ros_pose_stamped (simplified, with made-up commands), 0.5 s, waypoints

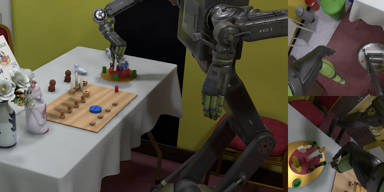R 283 -437 852, 7 11 -99, -78 63 2, 3, tips 15 29 124, 17 50 125, 6 45 63, -10 43 56, -22 42 51. L 140 429 1030, -47 -32 -83, -68 -47 56, 96, tips 15 12 123, 21 -106 124, 4 -106 125, -13 -107 122, -28 -104 102. Base. Camera 721 1685 1635, -24 -88 -41, -97 24 6
right_pose: {position: {x: 0.2829, y: -0.4372, z: 0.8523}, orientation: {x: -0.430, y: 0.901, z: 0.035, w: 0.053}}
right_gripper: {position: 0.0032}
right_thumb: {thumb_x: 0.0152, thumb_y: 0.0290, thumb_z: 0.1241}
right_index: {index_x: 0.0171, index_y: 0.0498, index_z: 0.1251}
right_middle: {middle_x: 0.0065, middle_y: 0.0447, middle_z: 0.0626}
right_ring: {ring_x: -0.0099, ring_y: 0.0433, ring_z: 0.0557}
right_little: {little_x: -0.0219, little_y: 0.0420, little_z: 0.0511}
left_pose: {position: {x: 0.1401, y: 0.4293, z: 1.0297}, orientation: {x: 0.846, y: -0.443, z: -0.138, w: 0.261}}
left_gripper: {position: 0.0960}
left_thumb: {thumb_x: 0.0151, thumb_y: 0.0120, thumb_z: 0.1231}
left_index: {index_x: 0.0211, index_y: -0.1057, index_z: 0.1242}
left_middle: {middle_x: 0.0040, middle_y: -0.1062, middle_z: 0.1253}
left_ring: {ring_x: -0.0125, ring_y: -0.1069, ring_z: 0.1215}
left_little: {little_x: -0.0281, little_y: -0.1044, little_z: 0.1022}
base: {forward: 0.0000, left: 0.0000, turn_left: 0.000}

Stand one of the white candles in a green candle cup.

right_pose: {position: {x: 0.2814, y: -0.4384, z: 0.8412}, orientation: {x: -0.434, y: 0.899, z: 0.037, w: 0.055}}
right_gripper: {position: 0.0000}
right_thumb: {thumb_x: 0.0171, thumb_y: 0.0382, thumb_z: 0.1218}
right_index: {index_x: 0.0182, index_y: 0.0411, index_z: 0.1213}
right_middle: {middle_x: 0.0065, middle_y: 0.0447, middle_z: 0.0625}
right_ring: {ring_x: -0.0100, ring_y: 0.0436, ring_z: 0.0555}
right_little: {little_x: -0.0212, little_y: 0.0413, little_z: 0.0511}
left_pose: {position: {x: 0.1408, y: 0.4294, z: 1.0296}, orientation: {x: 0.847, y: -0.443, z: -0.138, w: 0.261}}
base: {forward: 0.0000, left: 0.0001, turn_left: 0.000}
